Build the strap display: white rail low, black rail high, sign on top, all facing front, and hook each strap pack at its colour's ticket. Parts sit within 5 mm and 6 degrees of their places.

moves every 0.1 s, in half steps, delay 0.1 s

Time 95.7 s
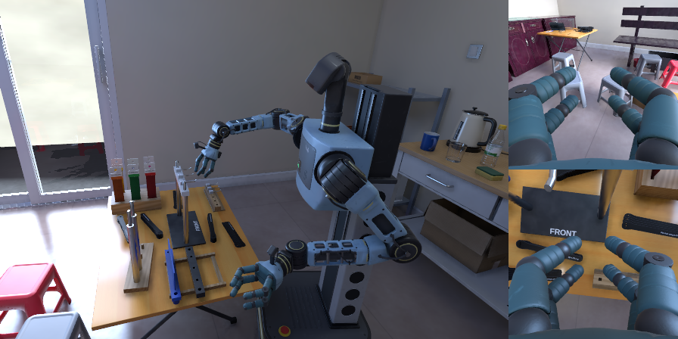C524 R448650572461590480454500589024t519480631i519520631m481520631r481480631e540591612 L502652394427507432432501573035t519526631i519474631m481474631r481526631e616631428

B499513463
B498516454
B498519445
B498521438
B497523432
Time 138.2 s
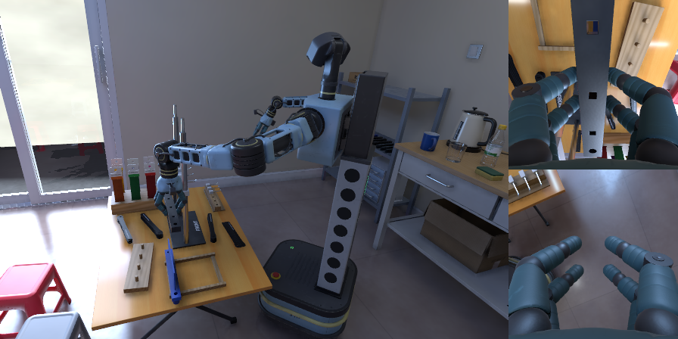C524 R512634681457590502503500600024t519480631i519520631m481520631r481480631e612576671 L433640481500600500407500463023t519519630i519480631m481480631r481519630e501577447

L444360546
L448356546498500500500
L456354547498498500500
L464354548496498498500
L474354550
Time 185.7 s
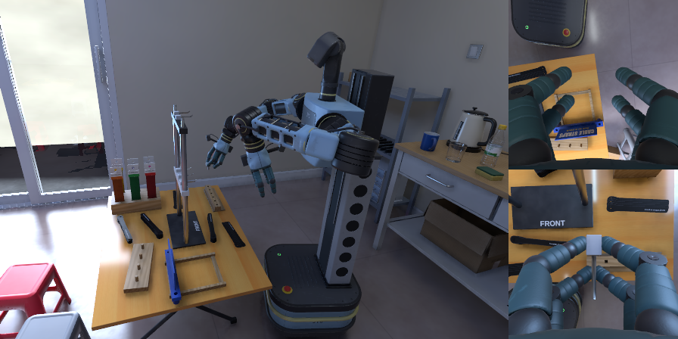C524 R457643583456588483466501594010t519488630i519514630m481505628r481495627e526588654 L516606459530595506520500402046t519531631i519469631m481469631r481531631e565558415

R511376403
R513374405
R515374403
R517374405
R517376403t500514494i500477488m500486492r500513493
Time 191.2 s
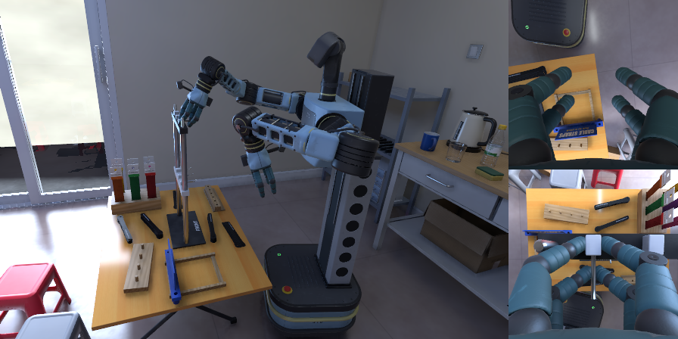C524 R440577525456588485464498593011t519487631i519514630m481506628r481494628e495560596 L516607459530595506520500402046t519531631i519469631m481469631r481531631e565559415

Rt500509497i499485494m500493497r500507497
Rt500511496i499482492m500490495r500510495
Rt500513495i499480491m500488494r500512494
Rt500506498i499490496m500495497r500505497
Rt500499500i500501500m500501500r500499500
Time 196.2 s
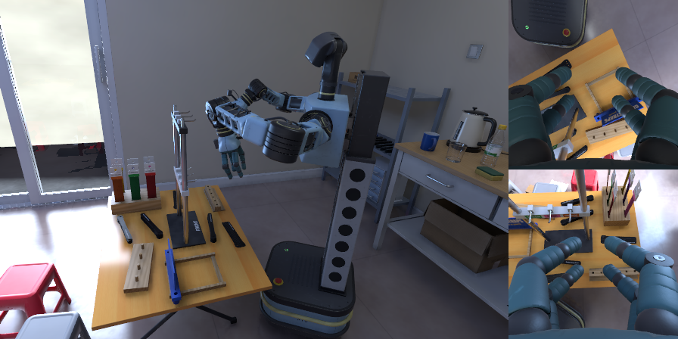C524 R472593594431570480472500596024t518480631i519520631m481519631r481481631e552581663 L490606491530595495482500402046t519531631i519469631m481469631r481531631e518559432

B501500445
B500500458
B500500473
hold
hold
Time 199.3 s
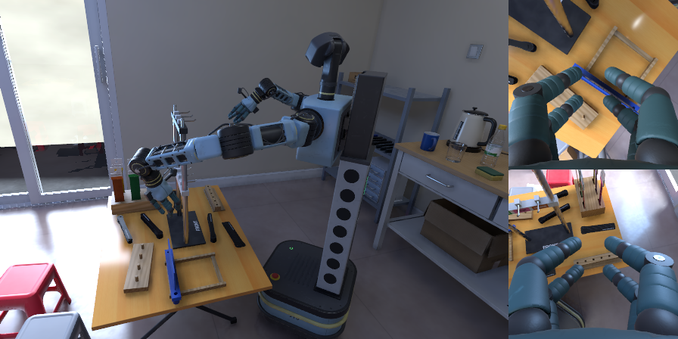C524 R479593609429570490485499599024t518480631i519520631m481519631r481481631e568581666 L433648477523593530585496448023t519520631i519480631m481480631r481520631e493570452

L497562454504446502500
L505558454504446502500
L513554455504448502500
L519550455504448502500
L523546458504448502500
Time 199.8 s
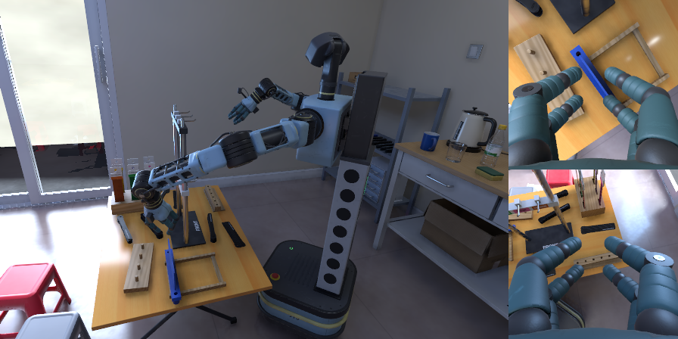C524 R479593609429570490485500599024t518480631i519520631m481519631r481481631e568581666 L433660468510592538598497480023t519520631i519480631m481480631r481520631e497574448

L527544458504446504500
L531544458504446504500
L533542458502448504500
L533538458502448504500
L531534464502454502500
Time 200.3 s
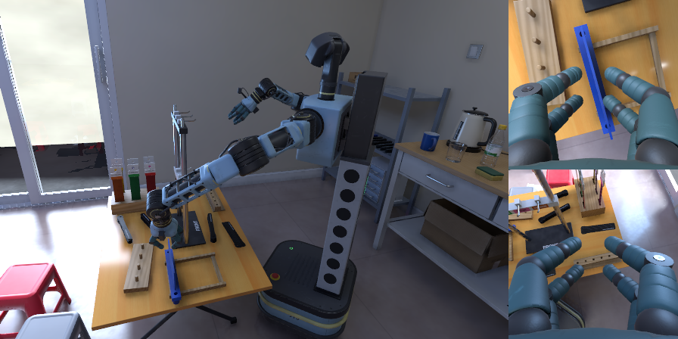C524 R479593609429570490485500599024t518480631i519520631m481519631r481481631e568581666 L438669460495591541599499515023t519520631i519480631m481480631r481520631e505575441

L526526470502462502500
L518518479502474502500
L511508489
hold
hold
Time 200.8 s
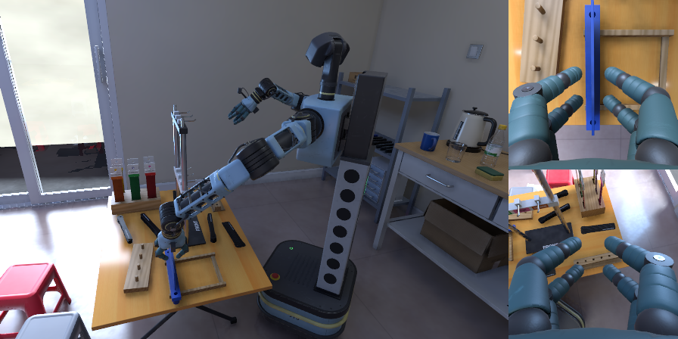C524 R479593609429570490485500599024t518480631i519520631m481519631r481481631e568581666 L441673455485591540594500535023t519520631i519480631m481480631r481520631e509575438

hold
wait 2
L502498504
L502496504
hold
hold
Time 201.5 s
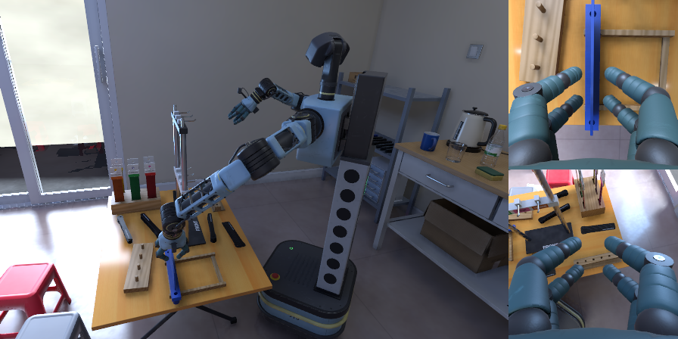C524 R479593609429570490485499599024t518480631i519520631m481519631r481481631e568581666 L441673456485590540593500536023t519520631i519480631m481480631r481520631e510575438

L502498502
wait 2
L497514508
L495530514498502500500
L491544519
L490552521
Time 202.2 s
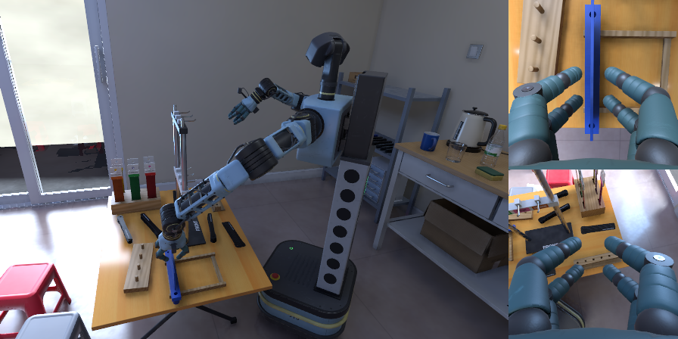C524 R480593609429570490485499599024t518480631i519520631m481519631r481481631e568581666 L441676457485591540594500535023t519520631i519480631m481480631r481520631e508576439

L490554523e468536530
L492552523e478538526
L497538518e485532519
hold
hold
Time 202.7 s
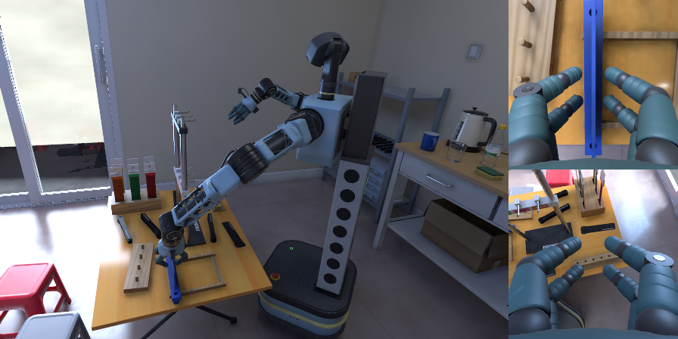C524 R479593609429570490485499599024t518480631i519520631m481519631r481481631e568581666 L439685461486591539594500535023t519520631i519480631m481480631r481520631e502582444

hold
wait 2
Lt500495500i500504500m500504500r500496500
hold
Lt500495500i500504500m500504500r500495500
Lt500495500i500504500m500504500r500495500
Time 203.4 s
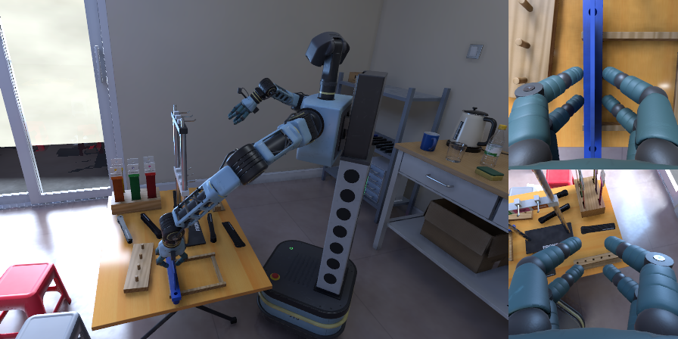C524 R479593609429570490485499599024t518480631i519520631m481519631r481481631e568581666 L439686461485591539594500535017t519516631i519483631m481482631r481518631e502582444

Lt500495500i500504500m500504500r500496500
Lt500495500i500504500m500504500r500496500
Lt500495500i500504500m500504500r500496500
Lt500495500i500504500m500504500r500496500
Lt500495500i500504500m500504500r500496500
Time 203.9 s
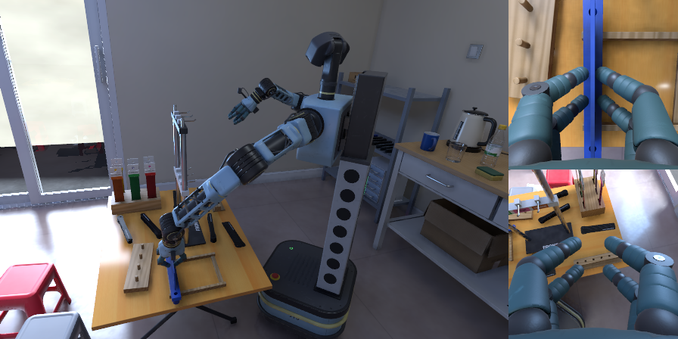C524 R479593609429570490485499599024t518480631i519520631m481519631r481481631e568581666 L439686461485591539594500535004t519508631i519489631m481488631r481511631e502582444

Lt500499499i500502500m500504500r500496500
Lt500500499i500499500m500499500r500495500
Lm500499500
Lt500489496i500514494m500513494r500488494
Lt500481490i500528484m500527484r500476484
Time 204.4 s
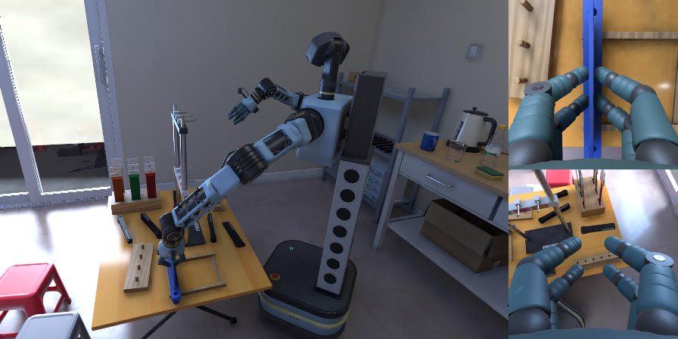C524 R479593609429570490485499599024t518480631i519520631m481519631r481481631e568581666 L439686461485591539594500535002t519507631i519488631m481489631r481507631e502582444

Lt500476485i500536475m500536475r500468475
Lm500534476r500469476
L502486500t500478486r500469477
L502466500
L500444500
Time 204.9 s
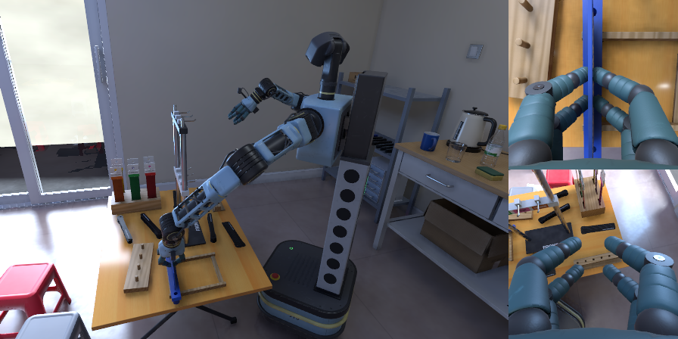C524 R479593609429570490485499599024t518480631i519520631m481519631r481481631e568581666 L439685461485591539594500535000t519504630i519491631m481491630r481505630e503581444

L502426502
L500410506
L495396512
L486384523
L479372535
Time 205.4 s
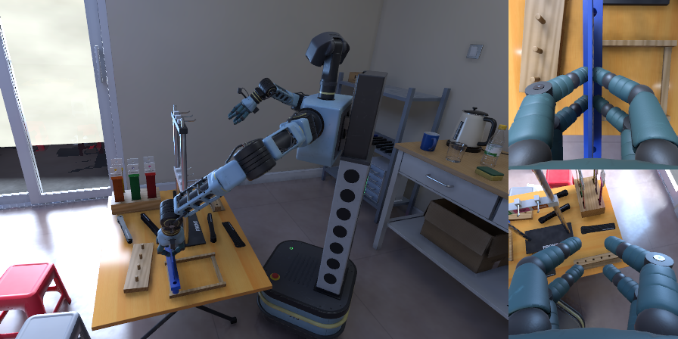C524 R479593609429570490485499599024t518480631i519520631m481519631r481481631e568581666 L438672462485591539594501535000t519504630i519491631m481491630r481505630e508576439

L473364546
L470360554
L468360558
L467360560502502500500
L469360560
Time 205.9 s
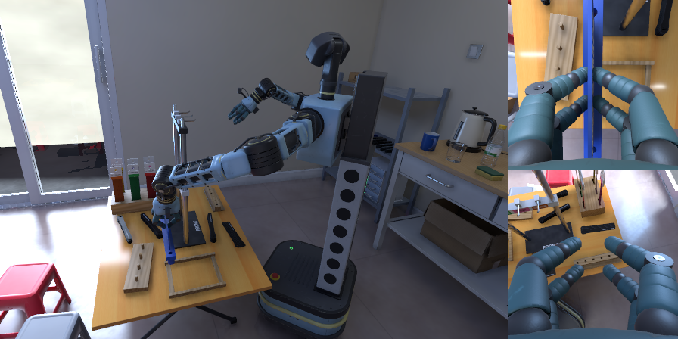C524 R479593609429570490485499599024t518480631i519520631m481519631r481481631e568581666 L433648470485591539594501535000t519504630i519491631m481491630r481505630e513571436

L471360562
L475358562
L477358562
L481358563r500470478
L483358561
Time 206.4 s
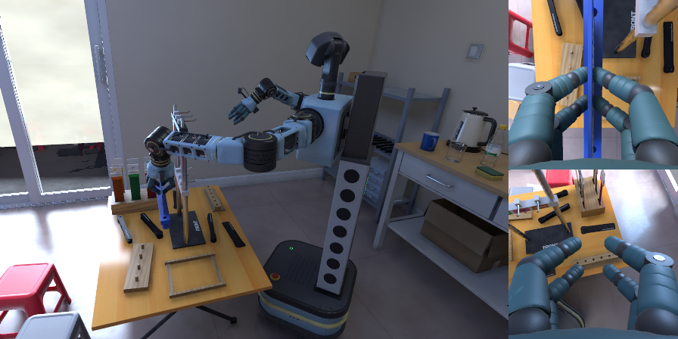C524 R479593609429570490485499599024t518480631i519520631m481519631r481481631e568581666 L427619482485591540594500534000t519504630i519491631m481491630r481505630e508569438

Re498500500 L489358561e458476531
L493358562
L497356562500500502500
L501356562
L505358565
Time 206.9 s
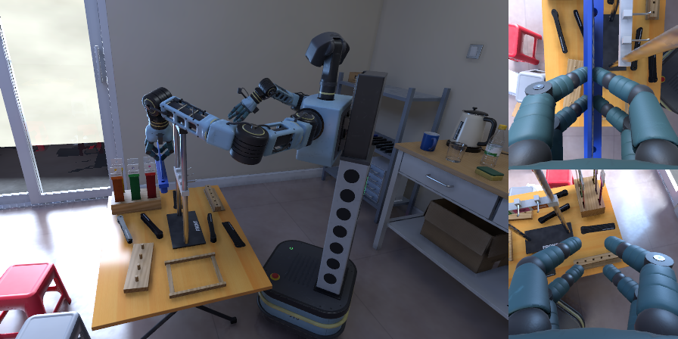C524 R479593609429570490485499599024t518480631i519520631m481519631r481481631e568581666 L425592494485591540594501534000t519504630i519491631m481491630r481505630e500564445

L511358565500500502500
L517360567
L521362568e464442557
L525364572500498502500
L528366576
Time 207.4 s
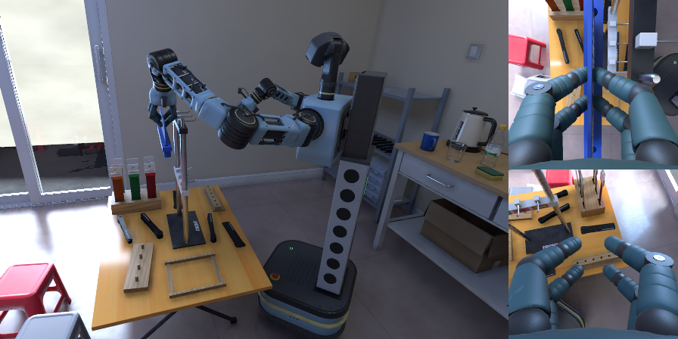C524 R479593609429570490485499599024t518480631i519520631m481519631r481481631e568581666 L427566506484591539594501534000t519504630i519491631m481491630r481505630e492555455

L534376587
L539390597
L542416609500500500500
L543446622500500498500e483456569
L541474621
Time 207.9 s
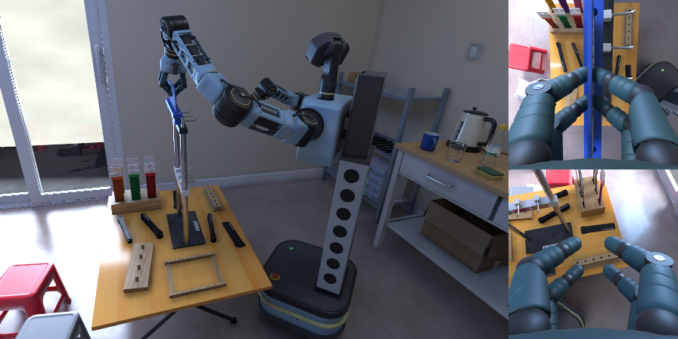C524 R479593609429570490485499599024t518480631i519520631m481519631r481481631e568581666 L433545523484591539594502535000t519504630i519491631m481491630r481505630e488544468

L536496611500502498500
L528506584500502498500
L518508551
hold
hold
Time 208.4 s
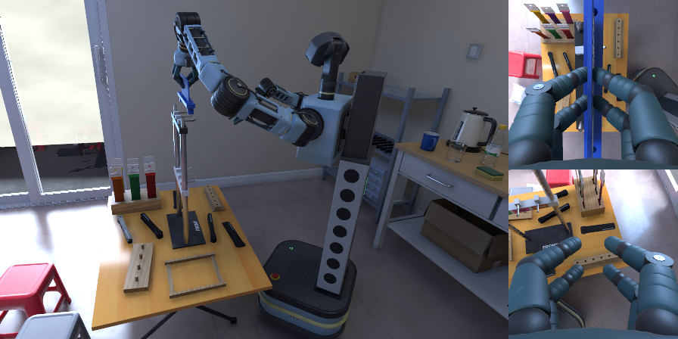C524 R480593609429570490485500599024t518480631i519520631m481519631r481481631e568581666 L438544541485591538594501535000t519504630i519491631m481491630r481505630e486541475

Li500535475r500471479
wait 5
L504498498
hold
hold
L502498498
hold
hold
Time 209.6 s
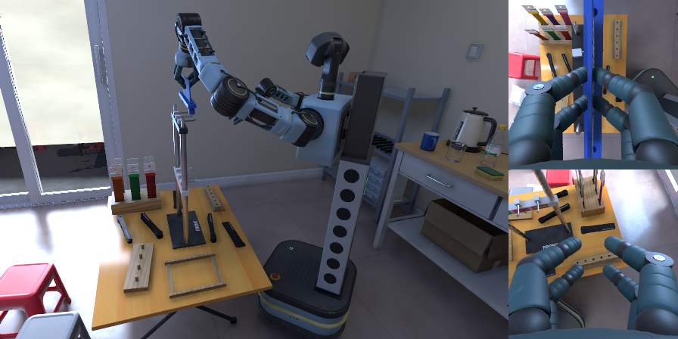C524 R480593609429570490485500599024t518480631i519520631m481519631r481481631e568581666 L438544541486591539594500534000t519504630i519491631m481491630r481505630e486542475

L488502495500498502500
L475506490500498504500
L463510485498498506500
L461510483497498508500
L471508486
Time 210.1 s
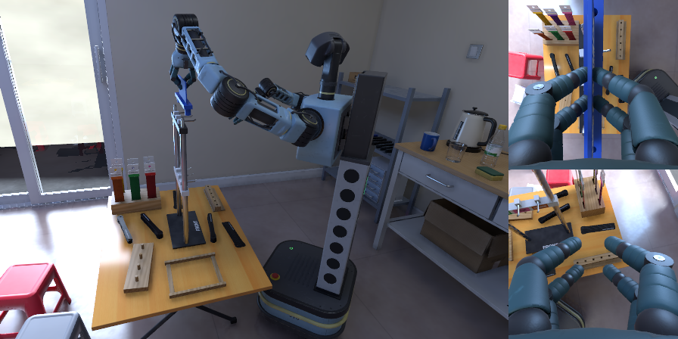C524 R479593609429570490485500599024t518480631i519520631m481519631r481481631e568581666 L434546540483591538594503535000t519504630i519491631m481491630r481505630e486542475

hold
L496502496
L500506498
L502512500
L502518500
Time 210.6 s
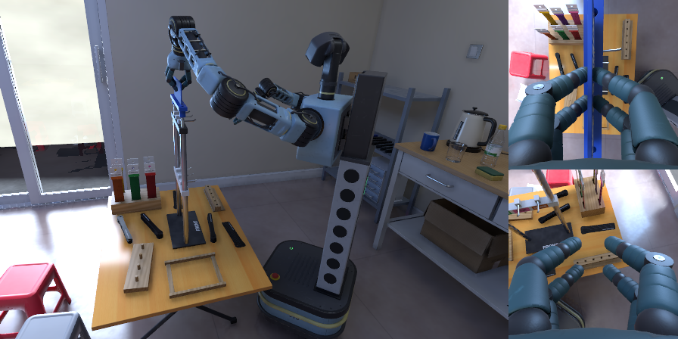C524 R480593609429570490485500599024t518480631i519520631m481519631r481481631e568581666 L431547539481591538593504536000t519504630i519491631m481491630r481505630e485543475

L504516500
hold
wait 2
Li500535474r500471480
hold
L502500500
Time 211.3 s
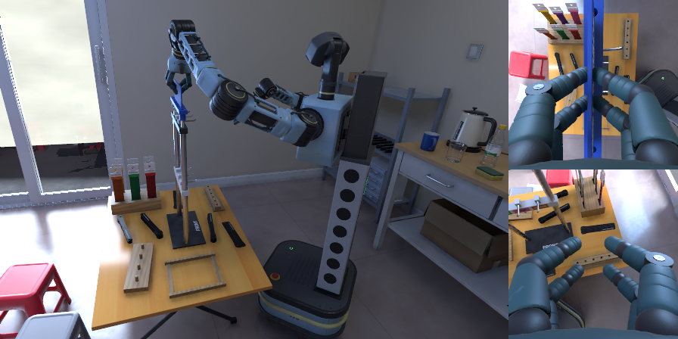C524 R479593609429570490485500599024t518480631i519520631m481519631r481481631e568581666 L431549539481591538593504536000t519504630i519491630m481491630r481505630e485544474

L502514500
L502528500
L502538498
L502540498
L502530498
hold
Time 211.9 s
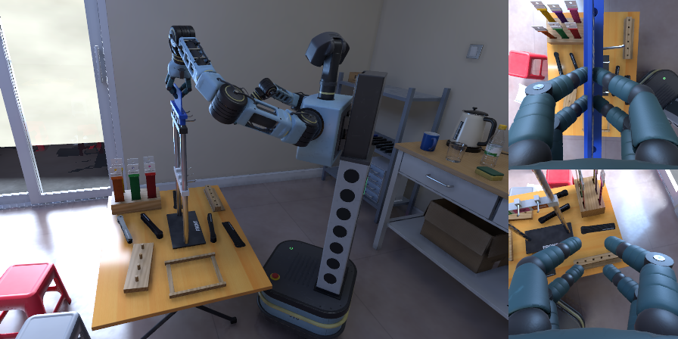C524 R479593609429570490485500599024t518480631i519520631m481519631r481481631e568581666 L431555539481591538593505536000t519504630i519491630m481491630r481505630e485548471

hold
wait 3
Lt500488494i500520490m500519491r500485492
Lt500500501i500500501m500500501r500499500
Lt500502500i500498500m500498500r500502500
L502504500t500504500i500496500m500496500r500504500
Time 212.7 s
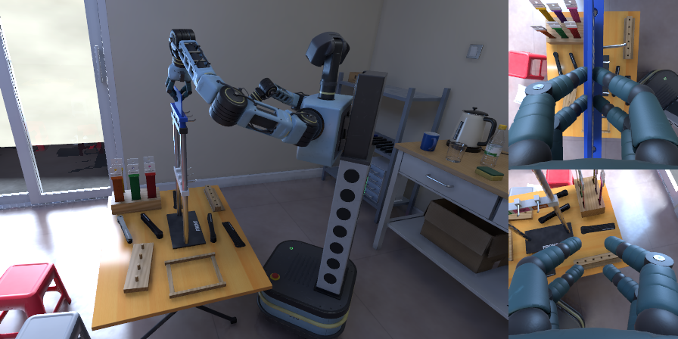C524 R480593609429570490485500599024t518480631i519520631m481519631r481481631e568581666 L431556539481591538593505536001t519506631i519489632m481489631r481507631e485548471

Lt500512500i500490499m500490499r500511500
Lt500514500i500489499m500488499r500513500
Lt500510500i500494500m500494500r500509500
Lt500504500i500499500
L504488496
